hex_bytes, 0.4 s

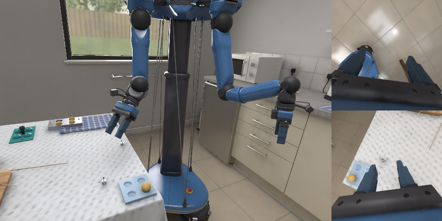R -187 348 677, -39 75 -54, -82 -1 58, 46. L 514 369 747, 3 100 -8, -42 -6 -91, 94. Base. Camera 526, 2 34 94, 100 -5 0

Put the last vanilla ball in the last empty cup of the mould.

85232487B96481165E82F800800800800800800000800800800
